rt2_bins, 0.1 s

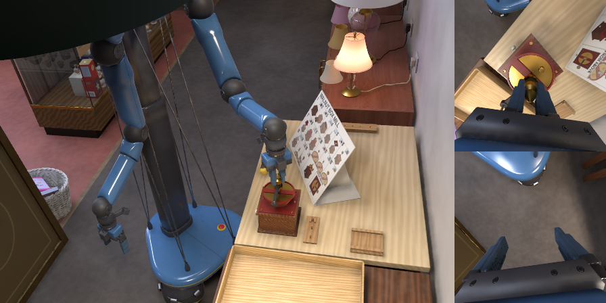R 131 -448 702, 0 0 -100, 98 22 0, 94. L 622 10 1012, 1 0 -100, 40 91 0, 24. Base. Camera 1433 -910 2111, -60 52 -61, 71 70 -10

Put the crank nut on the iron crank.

0 128 128 128 128 128 128 0 128 128 128 128 128 86 255 128 128 128
